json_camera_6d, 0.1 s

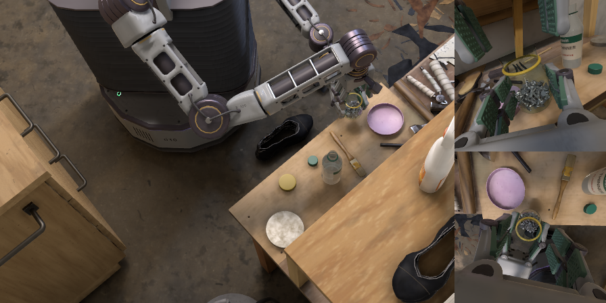R 351 -158 1697, 14 40 91, -91 42 -5, 71. L 363 -129 1769, 36 90 -22, -93 36 -4, 59. Camera 2081, -13 -41 -90
{"right": {"position": [0.351, -0.158, 1.697], "rotation": [0.397, 0.815, -0.422, -0.907, 0.418, -0.046], "gripper": 0.071}, "left": {"position": [0.363, -0.129, 1.769], "rotation": [-0.046, -0.222, -0.974, -0.931, 0.363, -0.039], "gripper": 0.059}}

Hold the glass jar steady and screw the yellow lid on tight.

{"right": {"position": [0.325, -0.140, 1.678], "rotation": [0.475, 0.776, -0.414, -0.869, 0.487, -0.084], "gripper": 0.071}, "left": {"position": [0.363, -0.130, 1.769], "rotation": [-0.047, -0.223, -0.974, -0.930, 0.365, -0.039], "gripper": 0.047}}
